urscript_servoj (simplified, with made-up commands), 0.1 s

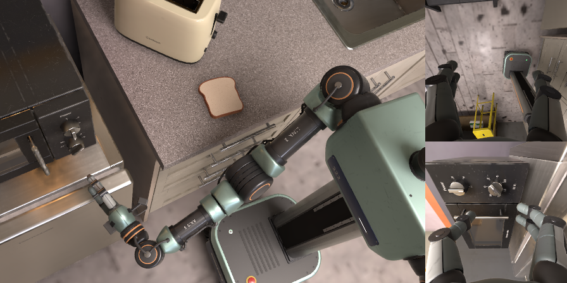R joints 45 -15 30 -102 -85 -79, 676 -294 1063, 33 -95 -1, -6 -1 -100, 72, tips 0 -45 146, 12 44 147, -12 44 147. L joints -14 137 121 -54 54 -64, 412 363 1187, 0 0 -100, 0 -100 0, 126, tips 0 75 145, 12 -74 147, -12 -74 147. Torso joints 822. Camera 705 42 2194, -30 -28 -91, -91 38 19
right: servoj([0.7780, -0.2705, 0.5208, -1.7807, -1.4795, -1.3752])
right: rq_move(110)
right: set_thumb([0.000, -0.045, 0.146])
right: set_index([0.012, 0.044, 0.147])
right: set_middle([-0.012, 0.044, 0.147])
left: servoj([-0.2509, 2.3947, 2.1181, -0.9443, 0.9490, -1.1206])
left: rq_move(0)
left: set_thumb([0.000, 0.075, 0.145])
left: set_index([0.012, -0.074, 0.147])
left: set_middle([-0.012, -0.074, 0.147])
set_torso([0.822])

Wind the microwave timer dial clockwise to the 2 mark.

right: servoj([0.8064, -0.2917, 0.4591, -1.7861, -1.5104, -1.3459])
right: rq_move(109)
right: set_thumb([0.000, -0.046, 0.146])
right: set_index([0.012, 0.045, 0.147])
right: set_middle([-0.012, 0.043, 0.146])
left: servoj([-0.2512, 2.3976, 2.1188, -0.9417, 0.9471, -1.1209])
